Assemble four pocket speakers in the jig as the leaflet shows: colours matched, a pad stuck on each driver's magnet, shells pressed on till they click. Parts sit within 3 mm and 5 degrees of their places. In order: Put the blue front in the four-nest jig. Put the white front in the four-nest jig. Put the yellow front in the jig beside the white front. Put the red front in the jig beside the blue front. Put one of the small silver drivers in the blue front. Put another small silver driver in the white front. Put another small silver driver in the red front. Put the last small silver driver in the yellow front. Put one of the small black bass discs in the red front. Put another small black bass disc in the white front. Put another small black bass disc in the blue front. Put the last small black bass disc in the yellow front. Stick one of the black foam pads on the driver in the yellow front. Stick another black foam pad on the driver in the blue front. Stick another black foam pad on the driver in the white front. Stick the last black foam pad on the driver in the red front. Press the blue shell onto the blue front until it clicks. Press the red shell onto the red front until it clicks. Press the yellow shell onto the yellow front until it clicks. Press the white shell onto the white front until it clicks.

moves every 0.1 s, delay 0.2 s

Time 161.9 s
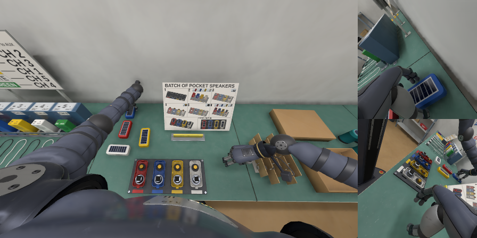C555 R565649289500600500400500500052t515513624i524580626m506580626r490540566l479539560e635570236 L411666386500600500600500504069t515495624i523412625m506411625r490460566l479461559e422599310

Lt500495500i500505500m500505500
Lt500495500i500505500m500505500
Lt500501500i501500500m500505500
Lm500502500
Lt501486499i500506500m500505499r500500499l500500499
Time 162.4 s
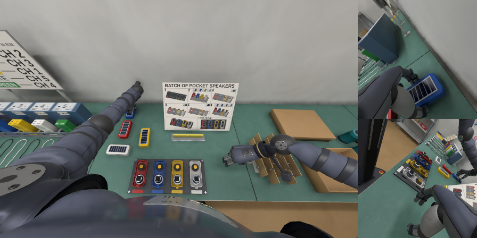C555 R565649289500600500400500500052t515513624i524580626m506580626r490540566l479539560e635570236 L411667386500600500600500504056t515490624i524419625m506419626r490460566l479461559e422599310

Lt502471496i499513499m500511497r500500497l500500497
Lt503462491i498518497m500517495l501500497
Li498518497r500500497
Lt503463490i498520496m500519494r500500497l501499498
Lm499519495l500500498
Lr500500497l500500498
